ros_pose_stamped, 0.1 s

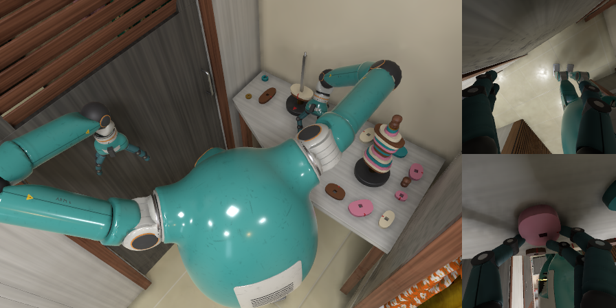R 313 -393 19, -34 50 -80, -89 -44 11, 42, tips 0 -31 144, 12 39 146, -12 19 143. L 278 282 285, 7 7 -100, -8 -99 -8, 126, tips 0 75 145, 12 -74 147, -12 -74 147. Base. Camera -387 74 1113, 55 -11 -82, -34 -93 -10
right_pose: {position: {x: 0.3129, y: -0.3932, z: 0.0192}, orientation: {x: -0.796, y: 0.516, z: 0.293, w: 0.123}}
right_gripper: {position: 0.0420}
right_thumb: {thumb_x: 0.0000, thumb_y: -0.0306, thumb_z: 0.1445}
right_index: {index_x: 0.0115, index_y: 0.0385, index_z: 0.1464}
right_middle: {middle_x: -0.0115, middle_y: 0.0185, middle_z: 0.1429}
left_pose: {position: {x: 0.2782, y: 0.2824, z: 0.2847}, orientation: {x: -0.998, y: 0.041, z: -0.031, w: 0.037}}
left_gripper: {position: 0.1261}
left_thumb: {thumb_x: 0.0000, thumb_y: 0.0751, thumb_z: 0.1454}
left_index: {index_x: 0.0115, index_y: -0.0741, index_z: 0.1465}
left_middle: {middle_x: -0.0115, middle_y: -0.0741, middle_z: 0.1465}
base: {forward: 0.0000, left: 0.0000, turn_left: 0.000}

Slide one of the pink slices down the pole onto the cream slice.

right_pose: {position: {x: 0.3122, y: -0.3936, z: 0.0262}, orientation: {x: -0.792, y: 0.524, z: 0.288, w: 0.124}}
right_gripper: {position: 0.0259}
right_thumb: {thumb_x: 0.0000, thumb_y: -0.0166, thumb_z: 0.1415}
right_index: {index_x: 0.0115, index_y: 0.0175, index_z: 0.1434}
right_middle: {middle_x: -0.0115, middle_y: 0.0185, middle_z: 0.1439}
left_pose: {position: {x: 0.2781, y: 0.2821, z: 0.2850}, orientation: {x: -0.998, y: 0.041, z: -0.032, w: 0.037}}
base: {forward: -0.0001, left: 0.0000, turn_left: 0.000}
